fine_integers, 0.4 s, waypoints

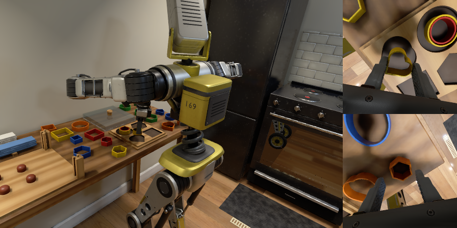R 261 -304 55, -9 4 -100, -39 -92 0, 54. L 266 23 68, 7 8 -99, 74 -67 0, 44. Base. Camera -483 687 588, 59 -71 -39, -74 -67 10
26101,-30360,5470,-30523,6170,1493,5434,26556,2333,6758,-28281,-12596,-1504,4355,0,0,0

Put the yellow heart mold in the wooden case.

26141,-30688,4370,-30405,6702,1489,5434,26510,2441,6136,-28300,-12583,-1482,3933,-46,6,-4
